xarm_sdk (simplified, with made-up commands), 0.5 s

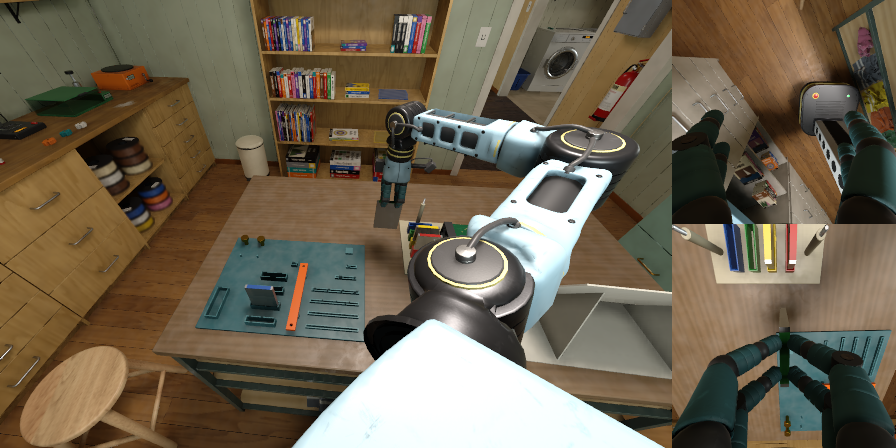R 291 -601 219, 0 1 -100, -50 87 1, 2, tips 19 -9 130, 19 10 130, -19 10 131, -19 -9 131. L 300 357 230, 0 0 -100, 0 -100 0, 112, tips 19 66 131, 19 -66 131, -19 -66 131, -19 66 131. Base. Head -55 44. Camera 99 -68 661, 41 -59 -70, -82 -57 0
right.set_servo_cartesian([290.9, -600.8, 219.3, 179.3, 0.5, -150.2])
right.set_gripper_position(19)
right.move_thumb(18.5, -8.6, 129.7)
right.move_index(18.6, 10.0, 130.4)
right.move_middle(-18.6, 9.8, 130.7)
right.move_ring(-18.6, -8.9, 130.8)
left.set_servo_cartesian([299.7, 356.8, 230.1, -179.9, -0.1, 0.0])
left.set_gripper_position(850)
left.move_thumb(18.6, 66.1, 131.0)
left.move_index(18.6, -66.1, 131.0)
left.move_middle(-18.6, -66.1, 131.0)
left.move_ring(-18.6, 66.1, 131.0)
base.move(0.0, 0.0, 0.0)
head.move(-54.9, 44.0)

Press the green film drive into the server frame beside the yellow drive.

right.set_servo_cartesian([221.1, -694.4, 211.6, 179.4, -0.1, -150.7])
right.set_gripper_position(0)
right.move_thumb(18.5, 15.8, 114.0)
right.move_index(18.6, -27.6, 101.4)
right.move_middle(-18.6, -29.0, 101.3)
right.move_ring(-18.6, 29.7, 100.7)
left.set_servo_cartesian([299.4, 356.9, 230.2, -180.0, -0.2, 0.0])
base.move(0.0, -0.1, 0.0)
